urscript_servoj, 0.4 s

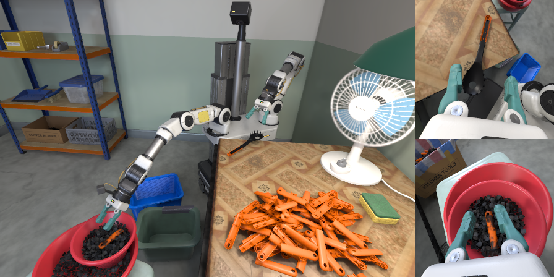R joints 68 73 19 45 -50 13 -147, 419 -801 572, 40 -70 -60, -87 -50 0, 32. L joints 94 28 146 130 -7 32 167, 289 -103 801, 26 -61 -75, -92 -39 0, 72. Torso joints 299. Camera 1040 -693 1215, -79 36 -49, 41 91 2
servoj([1.1829, 1.2810, 0.3379, 0.7799, -0.8652, 0.2201, -2.5740]) # right
rq_move(140) # right
servoj([1.6352, 0.4816, 2.5428, 2.2748, -0.1181, 0.5630, 2.9099]) # left
rq_move(2) # left
set_torso([0.299])

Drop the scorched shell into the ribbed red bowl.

servoj([1.1933, 0.9767, 0.2553, 1.1312, -0.8684, 0.1679, -2.4541]) # right
rq_move(0) # right
servoj([1.6353, 0.4808, 2.5433, 2.2746, -0.1183, 0.5630, 2.9107]) # left
rq_move(0) # left
